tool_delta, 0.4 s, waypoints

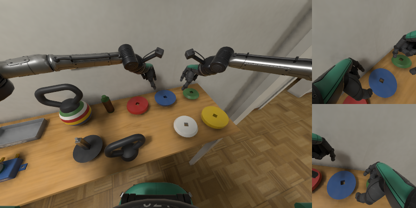R 138 344 447, -34 94 2, 4 0 100, 37, tips 15 11 124, 15 83 125, 6 44 74, -10 40 66, -22 39 60. L -7 342 453, 34 94 -1, -4 0 -100, 37, tips 15 -11 124, 15 -83 125, 6 -44 74, -10 -40 66, -21 -39 60. Base. Head 0 41. Camera 494, 0 75 66, 100 0 0

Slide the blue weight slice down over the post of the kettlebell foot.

R469521588500500501501t500500500i500500500m500499500r500500500l500499500 L466477586499500500501t500499500i500500499m500500500r500499500l501500500 B500500500
